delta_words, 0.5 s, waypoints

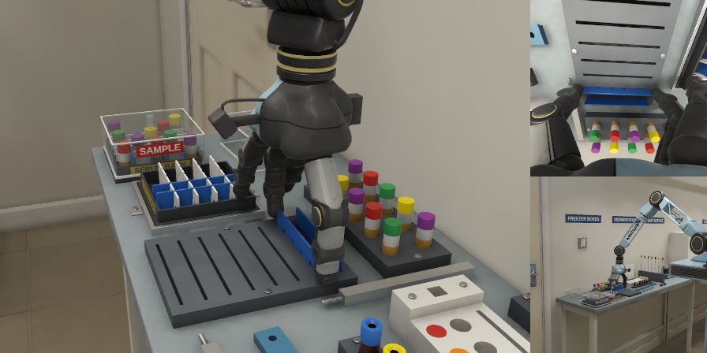R 41 329 598, -1 100 2, -35 -2 94, 118, tips 0 -73 176, 30 113 166, 0 68 178, -30 111 168. Camera 370, 1 41 91, 100 -1 0

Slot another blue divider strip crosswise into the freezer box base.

R right 1 up 27 near 1 tipaway 0 close 15t500505501i500487508m500493501r500500500
